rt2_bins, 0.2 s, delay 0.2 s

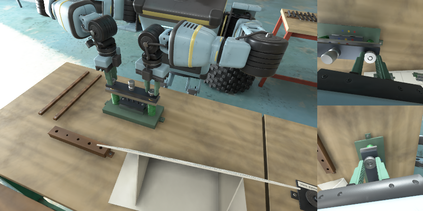R 393 -183 158, 0 0 -100, -100 -5 0, 28. L 393 -7 158, 0 0 -100, 14 99 0, 28. Base. Camera 895 190 617, -67 -22 -71, -35 94 4

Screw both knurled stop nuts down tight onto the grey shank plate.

0 128 128 128 128 128 127 155 128 128 128 127 127 127 155 128 128 128
